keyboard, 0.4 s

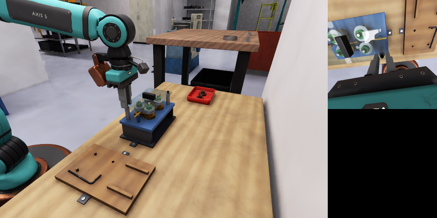R -128 269 518, 0 100 0, -34 0 -94, 19. Camera 412, 0 49 87, 100 0 0

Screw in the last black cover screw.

> r1 w1 e2 x19
